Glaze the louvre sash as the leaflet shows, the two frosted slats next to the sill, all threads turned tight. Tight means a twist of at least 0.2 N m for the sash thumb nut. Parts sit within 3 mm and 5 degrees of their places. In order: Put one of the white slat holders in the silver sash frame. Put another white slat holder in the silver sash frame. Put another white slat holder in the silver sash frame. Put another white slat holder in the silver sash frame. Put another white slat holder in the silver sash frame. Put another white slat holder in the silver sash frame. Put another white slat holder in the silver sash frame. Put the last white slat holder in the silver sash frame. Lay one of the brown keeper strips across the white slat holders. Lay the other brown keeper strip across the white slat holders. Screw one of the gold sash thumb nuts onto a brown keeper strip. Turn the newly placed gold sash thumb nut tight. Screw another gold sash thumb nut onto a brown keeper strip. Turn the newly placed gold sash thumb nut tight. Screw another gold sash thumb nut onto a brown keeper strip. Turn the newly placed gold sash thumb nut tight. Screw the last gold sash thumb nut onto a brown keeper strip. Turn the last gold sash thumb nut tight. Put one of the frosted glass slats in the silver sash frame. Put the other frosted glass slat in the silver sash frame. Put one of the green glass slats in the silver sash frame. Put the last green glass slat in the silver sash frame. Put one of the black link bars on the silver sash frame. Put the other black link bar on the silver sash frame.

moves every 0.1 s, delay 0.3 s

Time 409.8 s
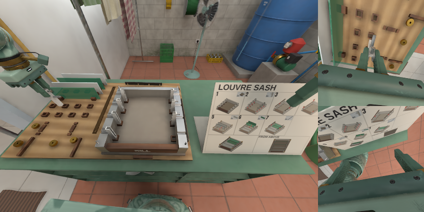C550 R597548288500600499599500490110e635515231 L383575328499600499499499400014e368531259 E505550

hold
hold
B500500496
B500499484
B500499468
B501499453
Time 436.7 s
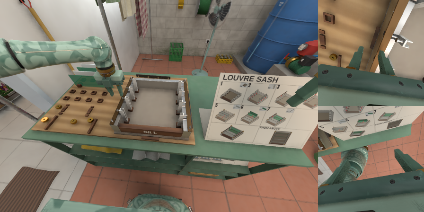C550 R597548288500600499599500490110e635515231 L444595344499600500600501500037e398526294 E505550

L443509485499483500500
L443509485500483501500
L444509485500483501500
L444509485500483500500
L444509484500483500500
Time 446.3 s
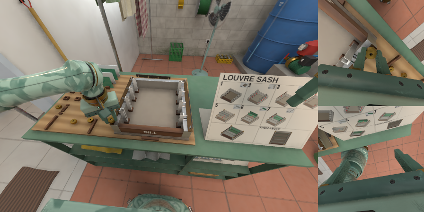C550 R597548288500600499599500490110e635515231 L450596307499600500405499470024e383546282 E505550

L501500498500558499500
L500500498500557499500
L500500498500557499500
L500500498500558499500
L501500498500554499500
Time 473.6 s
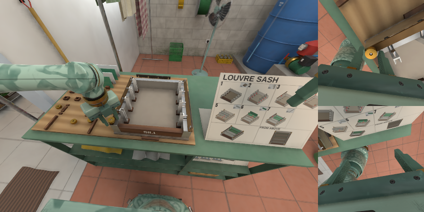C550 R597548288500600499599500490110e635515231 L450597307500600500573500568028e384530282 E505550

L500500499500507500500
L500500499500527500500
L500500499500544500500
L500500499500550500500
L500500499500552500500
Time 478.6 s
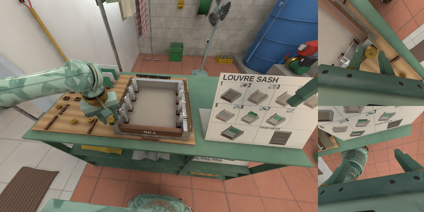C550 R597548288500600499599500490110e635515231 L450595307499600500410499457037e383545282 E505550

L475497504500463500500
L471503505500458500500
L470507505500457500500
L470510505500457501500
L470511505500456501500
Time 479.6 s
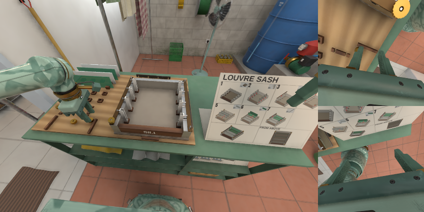C550 R597548288500600499599500490110e635515231 L423597312499600499527500404037e370539263 E505550

L470510505500456500500
L470511505500457500500
L470511506500457500500
L471511505500457500500
L472510505501460501500
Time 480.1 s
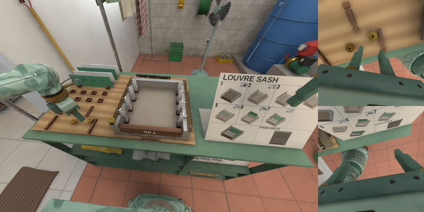C550 R597548288500600499599500490110e635515231 L408603315500600500586500449037e368540257 E505550

L477507504501468501500
L485505502501478500500
L492503501501487500500
hold
hold
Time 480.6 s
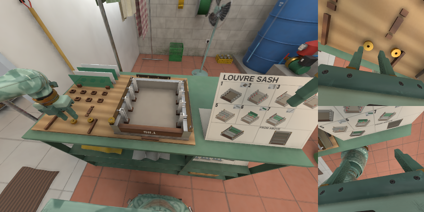C550 R597548288500600499599500490110e635515231 L393608317499600500598501520037e366540252 E505550

hold
L500507500499500500500
L500514500499499500500
L500517499
L500515499
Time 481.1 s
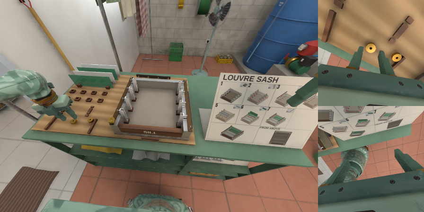C550 R597548288500600499599500490110e635515231 L392609318499600501597501525037e366540252 E505550

L500509499
hold
L500500500
hold
hold
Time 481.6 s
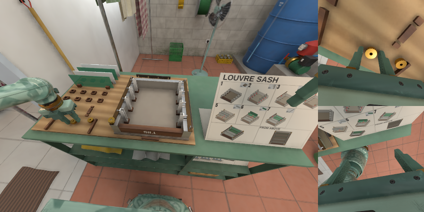C550 R597548288500600499599500490110e635515231 L392616317499600500597501525037e366542253 E505550

hold
L500499500500500500463
hold
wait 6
L500495499
L501487499
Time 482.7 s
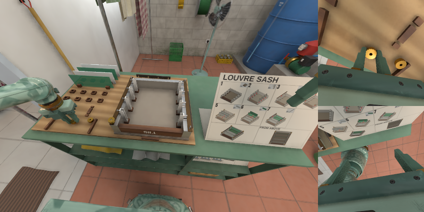C550 R597548288500600499599500490110e635515231 L392616318499600500597501525024e367542254 E505550

L510478498
L524473496
L538473495499499500500
L549475494e506494518
L554476493
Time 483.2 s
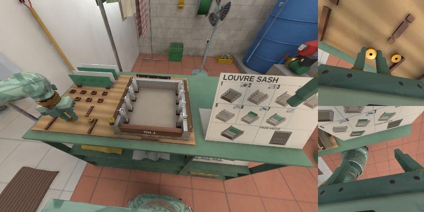C550 R597548288500600499599500490110e635515231 L395609317499600500597501526024e366541253 E505550

L556476492
L557477491500499499500
L556477492
L556478492499499500500
L558481492499499500500
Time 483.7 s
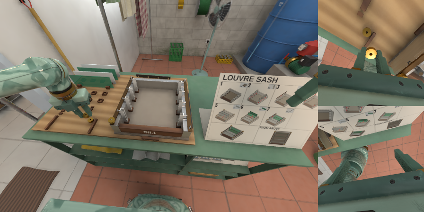C550 R597548289500600499599500490110e635515231 L423596314499600500596501527024e370538263 E505550

L559487492
L560494492500499499500
L560499491
L560501491500499499500
L561502492
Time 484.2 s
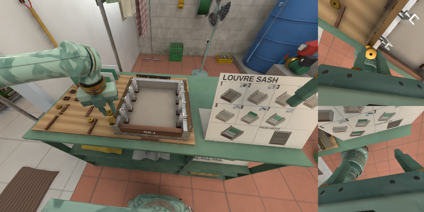C550 R597548289500600499599500490110e635515231 L454587310499600500596501529024e385533284 E505550

L561502492500499499500
L561502492
L561502492
L560502492500499498500e558501511
L560502492e558504506
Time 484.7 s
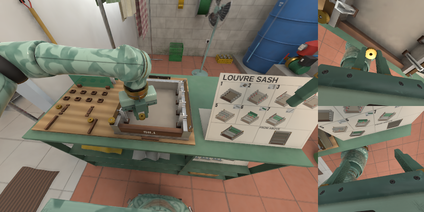C550 R597548289500600499599500490110e635515231 L487588306499600499595502531024e413528302 E505550

L560503492501499499500e558504501
L558502492501499499500
L548503493
L533505496
L518504498
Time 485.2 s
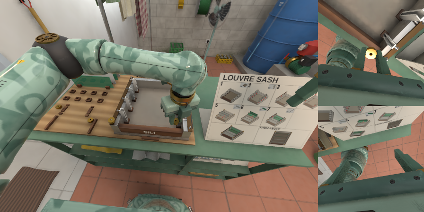C550 R597548289500600499599500490110e635515231 L520589302499600499595502532024e446528307 E505550

L507502500
L502500500
hold
hold
L499501500
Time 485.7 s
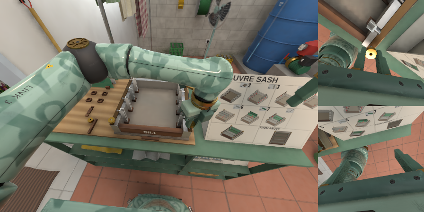C550 R597548289500600499599500490110e635515231 L532591300500600500595500533024e461529304 E505550

L499503501500500499500
L500504501
L500504500
L500505499
L500505499
L499505500
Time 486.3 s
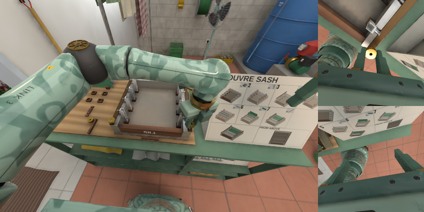C550 R597548289500600499599500490110e635515231 L532592301501600500595499533024e460531305 E505550

L499505500
L500504500
hold
L500499500
hold
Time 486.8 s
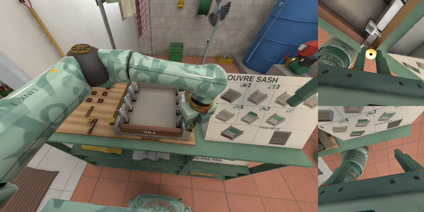C550 R597548289500600499599500490110e635515231 L532596300501600499595500533024e461533305 E505550

hold
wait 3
L500499500500523500500
L500499500500547500500
L500499500500555500500
L499499500500556500500e499521500
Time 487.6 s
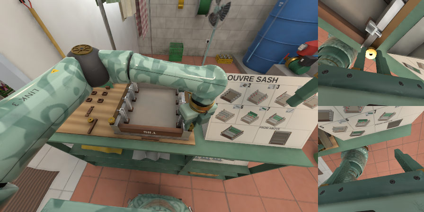C550 R597548289500600499599500490110e635515231 L532596300500600499596500528024e460533305 E505550

L499499500500556499500
L499499500500555500500
L499499500500555500500e502520497
L499500500500556500500
L499500500500556500500
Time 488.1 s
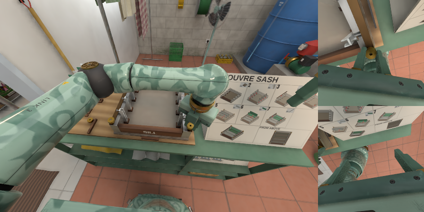C550 R597548288500600499599500490110e635515231 L532595300500600499573500431024e460542305 E505550

L499500501500556499500
L499500501500555499500e503520494
L499500501500555500500
L499500501501556500500e505520493
L499500501501556499500e503514496
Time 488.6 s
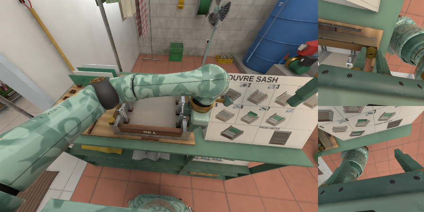C550 R597548289500600499599500490110e635515231 L532596300499600499475499403024e462552303 E505550

L499500501500556499500e500504499
L499500501501555500500e499499500
L499500502501555500500e500502500
L500500502501556499500e500503500
L500500502501556499500e499500500
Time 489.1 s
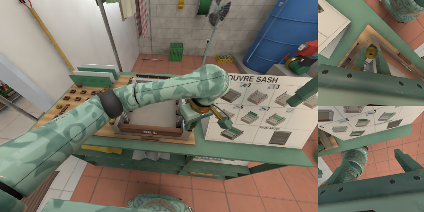C550 R597548289500600500599500490110e635515231 L532596300499600500403499474024e463560301 E505550

L500500502501556499500e499501500
L500500501501555499500e499501500
L500500501500556499500e499501500
L500500501500556499500e500502499
L500500501500555499500e500502500
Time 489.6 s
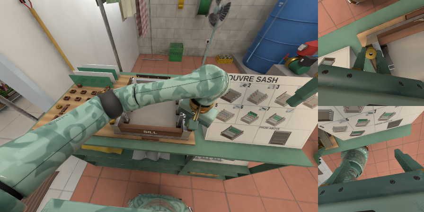C550 R597548289500600500599500490110e635515231 L532596300500600500430500572024e463560300 E505550

L501500500500555499500e500502499
L501500500500552499500e501503499
L501500500500533499500
hold
hold
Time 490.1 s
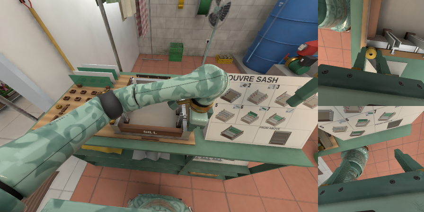C550 R597548289500600499599500490110e635515231 L532596301500600500528500596024e463561300 E505550

hold
L500500500500500500500
hold
hold
hold
L500500500500499500511
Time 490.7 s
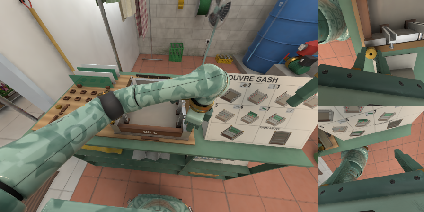C550 R597548289500600499599500490110e635515231 L532596301500600500546500589024e463562300 E505550

hold
hold
hold
L500499499500491500500
L500499499501470500500
L500500499501452500500
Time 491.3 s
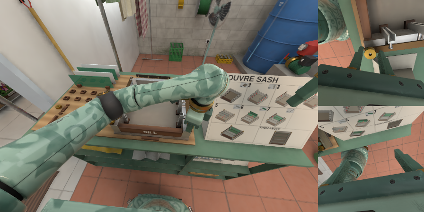C550 R597548288500600499599500490110e635515231 L532596301500600500546500589035e463562300 E505550

L500499499500445500500e496484506
L500499500500444500500
L500499500500444500500
L500499500500445500500
L500499499500445500500
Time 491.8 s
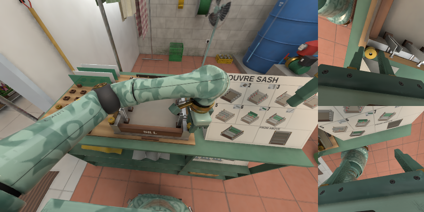C550 R597548288500600499599500490110e635515231 L532596300500600501485499599035e462556302 E505550

L499499499500445500500e499484502
L499499500500444500500
L500499500500444500500
L500500500500445500500
L500500499500445500500
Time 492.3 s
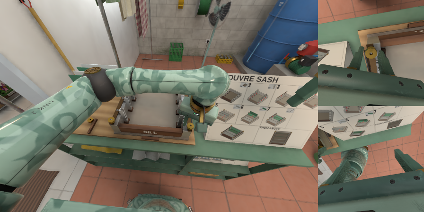C550 R597548289500600499599500490110e635515231 L532596300499600501407499536035e461545304 E505550

L500499499500445500500
L500499499500444500500
L500499500500445500500
L500499500500445500500
L500499499500445500500
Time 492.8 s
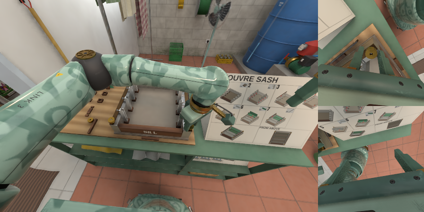C550 R597548289500600499599500490110e635515231 L532596300499600500430500428035e462532304 E505550

L500499499500444499500
L499499499500444499500
L499499500499445500500
L500499500499445500500
L501499500500445500500
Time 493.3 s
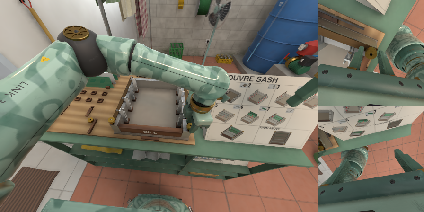C550 R597548289500600499599500490110e635515231 L532596300500600500528500404035e463520302 E505550

L500499499500445500500
L500499499500445500500
L500499500500445500500e505488494
L500499500500453500500e500496498
L499500500500475500500
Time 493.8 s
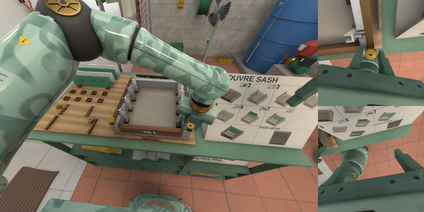C550 R597548289500600499599500490110e635515231 L532596300500600499594500467035e466512299 E505550

L499500499500493500500
hold
hold
L500500500
L500500500500500500465
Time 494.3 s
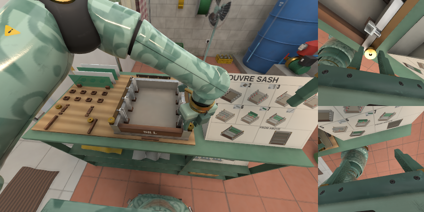C550 R597548288500600499599500490110e635515231 L532596300500600499595500531035e468508297 E505550

hold
hold
hold
L500499500500502499500
L500499500500520499500
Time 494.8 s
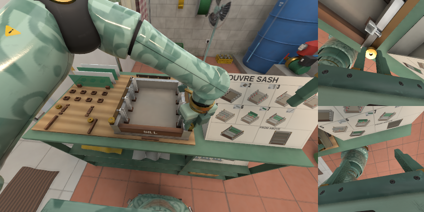C550 R597548288500600499599500490110e635515231 L532596300500600499595500531024e468508297 E505550

L500499499500542500500
L500499499500554500500
L500499499500557500500
L500499499500557500500
L499499499500556500500
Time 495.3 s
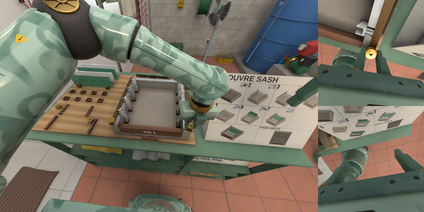C550 R597548288500600499599500490110e635515231 L532596300500600499598500478024e465514300 E505550

L499499499500557500500
L499499500500557500500
L499499500500557500500
L499499500500556500500
L499499500500557500500
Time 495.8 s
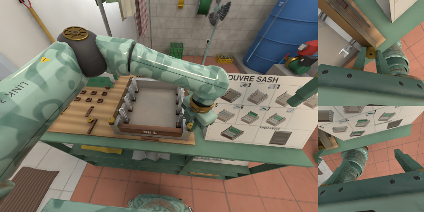C550 R597548288500600499599500490110e635515231 L532596300499600500526500403024e462527304 E505550

L499499500500557500500
L499499500500557500500
L499499500500556500500
L499499500500556500500
L499499500500557500500
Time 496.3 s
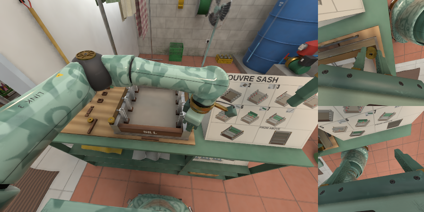C550 R597548288500600499599500490110e635515231 L532596300499600500435500424024e461536305 E505550

L499499500500557500500
L500499500500557500500
L500499500500557500500
L500499500500557499500e502522495
L500499500500557499500
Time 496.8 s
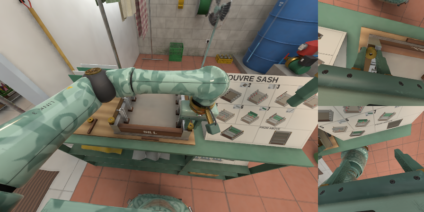C550 R597548288500600499599500490110e635515231 L532596300499600501405499532024e461548304 E505550

L500499500500557500500
L500499500500557500500e504521493
L500499500500555499500
L500499500500537499500e502509497
L500499500500515499500
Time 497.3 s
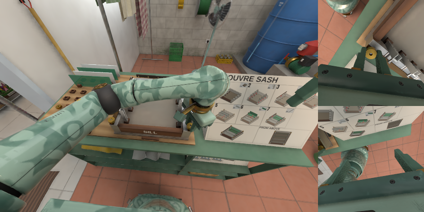C550 R597548289500600499599500490110e635515231 L532596300500600501474499596024e462557302 E505550

hold
L500499500500500500500
hold
L500500500500500500500
hold
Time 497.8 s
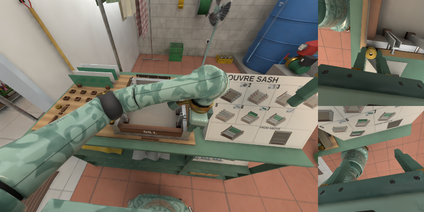C550 R597548288500600499599500490110e635515231 L532596300501600500518500598024e463562300 E505550

hold
hold
L500500500500499500511
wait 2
L500499498500484500500
L500499498500461500500
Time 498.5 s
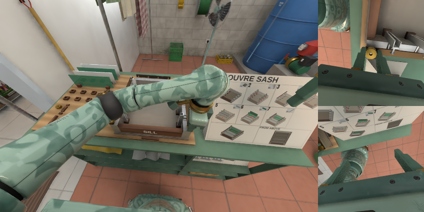C550 R597548288500600499599500490110e635515231 L532596301501600500518499598035e463562300 E505550

L500499499500448500500
L500499500500445500500e497483506
L500499500500444500500
L500499499500443500500
L499499499500443500500
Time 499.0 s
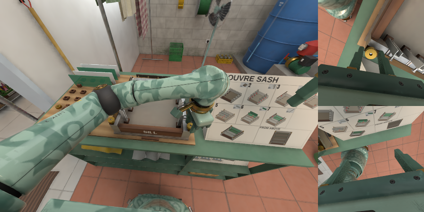C550 R597548288500600499599500490110e635515231 L532596300500600501460499592035e462554302 E505550

L499499499499444500500e498483502
L500499500499444500500
L500500500500444500500
L500500499500444500500
L499499499500444500500
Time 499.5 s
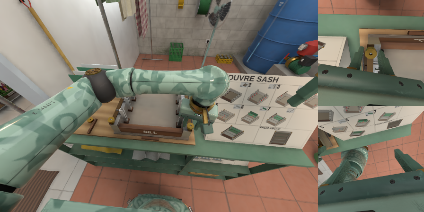C550 R597548289500600499599500490110e635515231 L532596300500600500400500508035e461544304 E505550

L499499500500444500500
L500499500500444500500
L500499499499444500500
L500499499499444500500
L500499500500444500500
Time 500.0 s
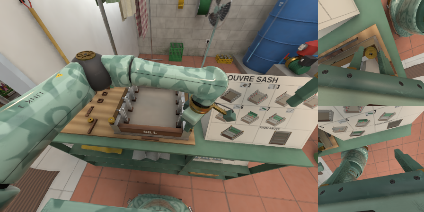C550 R597548289500600499599500490110e635515231 L532596301499600500445500417035e461532305 E505550

L500499499500444500500
L500499499500444500500
L500499499500444500500
L500499500500444500500
L500499500500445500500
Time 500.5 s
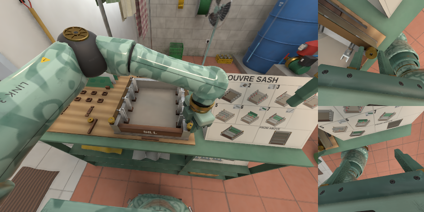C550 R597548289500600499599500490110e635515231 L532596300500600500547500412035e463521302 E505550

L500499500500459499500
L500499500500482499500
hold
L500500499500500500500
hold
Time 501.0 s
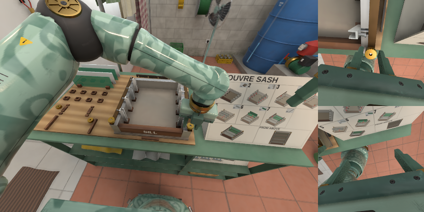C550 R597548289500600499599500490110e635515231 L532596301500600500598499482035e466512299 E505550

L499500499500500500465
hold
hold
hold
L500499500500501500500
